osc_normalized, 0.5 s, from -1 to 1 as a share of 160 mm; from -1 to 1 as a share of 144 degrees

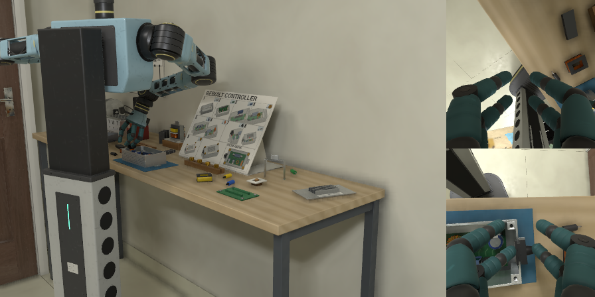R 290 144 70, -36 26 -90, 38 92 11, 38, tips 19 -27 131, 19 27 131, -19 23 132, -19 -13 127. L 301 378 181, 0 0 -100, 58 -82 0, 21, tips 18 19 131, 19 -19 131, -19 -19 131, -19 19 131. Base. Camera -1197 -1167 461, 84 49 -21, 50 -86 -1

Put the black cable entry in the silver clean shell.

[0.015, -0.002, -0.071, 0.008, 0.025, 0.000, 0.33, 0.000, 0.000, 0.000, 0.000, 0.000, 0.000, 0.000, 0.000, 0.000, 0.000, 0.000, 0.000, 0.000, 0.000, 0.000, 0.000, 0.000, 0.000, 0.62, 0.000, 0.000, 0.000, 0.000, 0.000, 0.000, 0.000, 0.000, 0.000, 0.000, 0.000, 0.000, 0.000, 0.000, 0.000]
